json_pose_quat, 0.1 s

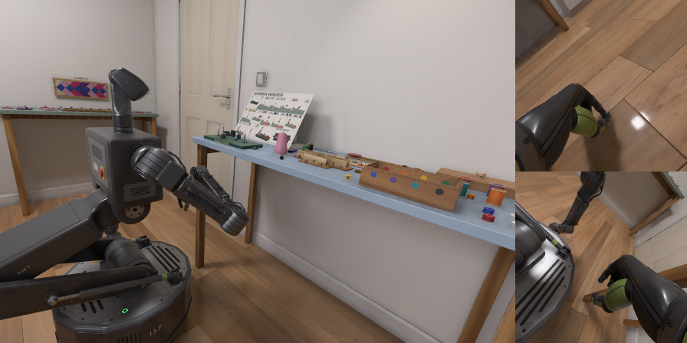R 260 2 488, 0 0 -100, 0 100 0, 12, tips 15 28 124, 15 67 125, 6 44 74, -10 40 66, -21 39 59. L -47 420 35, 4 14 -99, 97 -26 1, 0, tips 15 -35 124, 16 -57 125, 7 -44 65, -10 -41 58, -22 -41 52. Base. Camera -280 -934 1005, 72 64 -28, 68 -72 9
{"right": {"position": [0.260, 0.002, 0.488], "rotation": [0.002, 0.000, 1.000, -0.002], "gripper": 0.012, "thumb": [0.015, 0.028, 0.124], "index": [0.015, 0.067, 0.125], "middle": [0.006, 0.044, 0.074], "ring": [-0.010, 0.040, 0.066], "little": [-0.021, 0.039, 0.059]}, "left": {"position": [-0.047, 0.420, 0.035], "rotation": [0.040, -0.790, -0.609, -0.059], "gripper": 0.000, "thumb": [0.015, -0.035, 0.124], "index": [0.016, -0.057, 0.125], "middle": [0.007, -0.044, 0.065], "ring": [-0.010, -0.041, 0.058], "little": [-0.022, -0.041, 0.052]}, "base": [0.000, 0.000, 0.000]}

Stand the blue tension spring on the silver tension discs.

{"right": {"rotation": [0.001, 0.000, 1.000, -0.002]}, "left": {"position": [-0.047, 0.421, 0.053], "thumb": [0.016, -0.041, 0.122], "index": [0.017, -0.052, 0.123], "little": [-0.021, -0.041, 0.052]}}
